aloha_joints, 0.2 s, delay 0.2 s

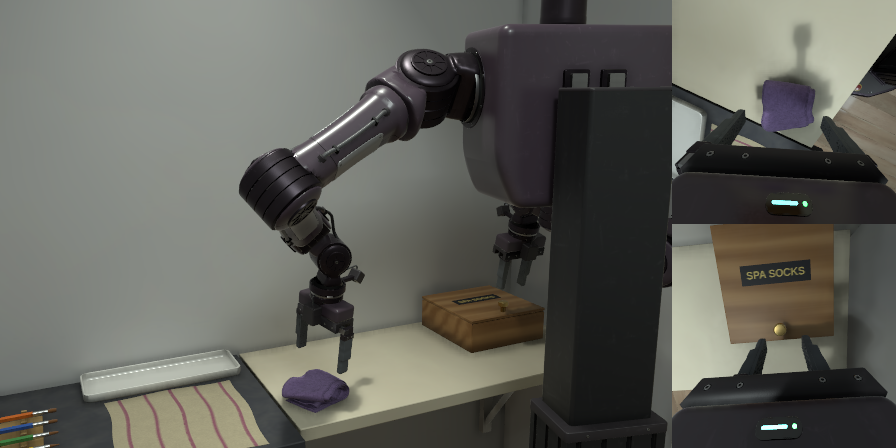R joints -8 2 -15 110 -10 -88 10, 439 -116 156, 23 6 -97, 25 -97 0, 50. L joints -48 53 11 119 -52 -45 25, 250 367 94, 13 7 -99, -83 -54 -15, 110. Torso joints 902. Base. Camera -960 555 601, 96 -17 -20, -18 -98 -1
[-0.830, 0.918, 0.193, 2.081, -0.906, -0.786, 0.428, 1.00, -0.133, 0.044, -0.254, 1.925, -0.180, -1.539, 0.182, 0.45, 0.902, 0.000, 0.000, 0.000]

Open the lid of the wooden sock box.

[-0.638, 0.908, 0.075, 1.928, -1.062, -0.725, 0.481, 1.00, -0.102, 0.050, -0.282, 1.842, -0.164, -1.503, 0.206, 0.43, 0.902, 0.000, 0.000, 0.000]
